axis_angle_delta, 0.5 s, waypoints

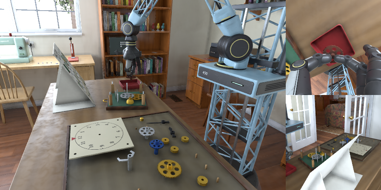R 474 -369 76, 1 1 -100, -66 -75 -1, 5, tips 0 -17 159, 30 95 176, 0 12 160, -30 95 176. Base. Camera 912 663 396, -42 -83 -38, -90 45 2

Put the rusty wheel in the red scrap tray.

position: 0.1 -0.1 -3.8; rotation: 0.87 -0.48 -0.10 0.3; gripper: 0.0; thumb: 0.0 0.3 -0.2; index: 0.0 0.0 0.0; middle: 0.0 -0.4 -0.2; ring: 0.0 0.1 0.0
base: 0.0 0.0 0.0
